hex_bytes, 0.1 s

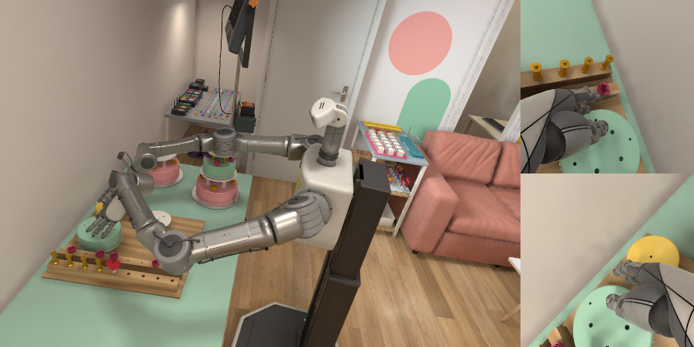R -477 851 1082, -31 53 -79, -49 63 61, 45, tips 26 88 116, 35 144 115, 6 155 121, -23 146 116. L -472 851 1051, -56 53 64, 25 -63 73, 43, tips 26 -88 116, 35 -144 115, 6 -151 126, -23 -145 116. Base. Camera 1027, 7 50 86, 99 -15 0

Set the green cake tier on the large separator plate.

7D48278338008008009198008008008008008008008008008008008007D97A880680080080094E800800800800800800800800800800800800800800800
